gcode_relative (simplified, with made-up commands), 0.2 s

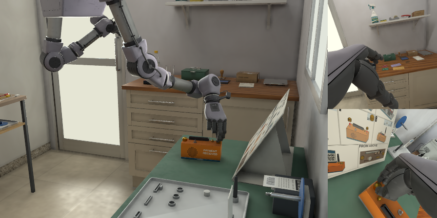R 420 -384 97, -1 0 -100, -45 -89 0, 14, tips 15 34 124, 22 60 125, 5 66 128, -11 40 67, -27 38 60. L 438 333 452, 62 -12 -77, -64 -65 -41, 96, tips 15 13 123, 26 -106 124, 5 -107 125, -16 -106 122, -40 -102 103. Base. Camera -487 -1280 550, 56 79 -26, 81 -58 -1

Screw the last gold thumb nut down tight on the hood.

T1 G91 G1 X0.7 Y-0.2 Z1.6 A0.0 B-0.3 C12.7 S13.1
T1 M100 (middle) 0.0 -5.0 -2.4
